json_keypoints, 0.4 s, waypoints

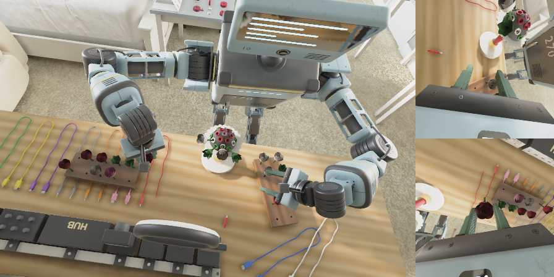R 445 -383 239, -4 -7 -100, 47 -88 4, 36. L 484 17 200, -46 -49 -74, -88 35 32, 51. Base. Camera 743 -220 880, -51 4 -86, -4 100 7
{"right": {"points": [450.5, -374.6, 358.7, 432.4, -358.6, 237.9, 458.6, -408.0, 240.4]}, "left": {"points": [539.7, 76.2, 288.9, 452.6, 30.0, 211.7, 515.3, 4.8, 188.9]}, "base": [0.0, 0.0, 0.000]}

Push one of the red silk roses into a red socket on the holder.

{"right": {"points": [466.0, -242.8, 420.6, 425.7, -235.8, 304.9, 449.5, -281.6, 305.3]}, "left": {"points": [523.4, 129.9, 261.6, 475.0, 95.2, 151.5, 542.8, 73.5, 151.6]}, "base": [0.1, -0.1, 0.000]}
